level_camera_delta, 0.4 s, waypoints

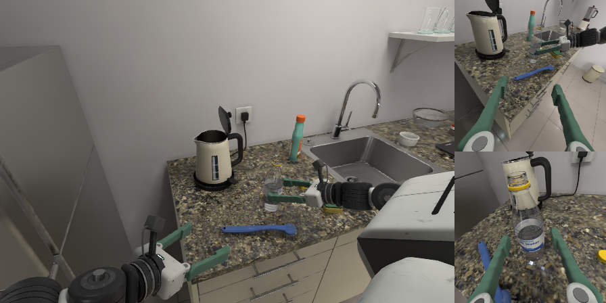R 184 537 615, -69 42 58, 64 0 77, 89. L -55 463 346, 52 43 74, 82 -1 -58, 100. Camera 635, 0 52 85, 100 0 0

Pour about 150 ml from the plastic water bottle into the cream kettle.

R480510515500500500500 L500500500
